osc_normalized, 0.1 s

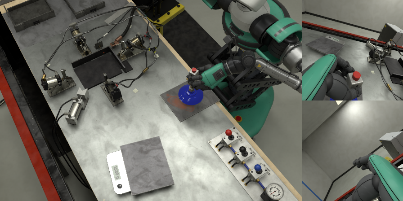R 504 -107 439, 55 83 -12, 83 -52 20, 96, tips 15 -12 123, 21 106 124, 4 106 125, -13 107 122, -28 104 102. L 501 150 165, 28 -72 -63, -93 -36 -1, 24, tips 15 -22 124, 20 -61 126, 3 -61 126, -13 -61 121, -27 -57 109. Camera 1019 755 1200, -26 -48 -84, -86 52 -3

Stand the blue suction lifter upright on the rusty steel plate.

[0.000, 0.000, 0.000, 0.000, 0.000, 0.000, -1.00, 0.000, 0.000, 0.000, 0.000, 0.000, 0.000, 0.000, 0.000, 0.000, 0.000, 0.000, 0.000, 0.000, 0.000, 0.000, -0.003, -0.001, -0.036, 0.008, 0.000, -0.007, 0.80, 0.000, 0.000, 0.000, 0.000, 0.000, 0.000, 0.000, 0.000, 0.000, 0.000, 0.000, 0.000, 0.000, 0.000, 0.000]
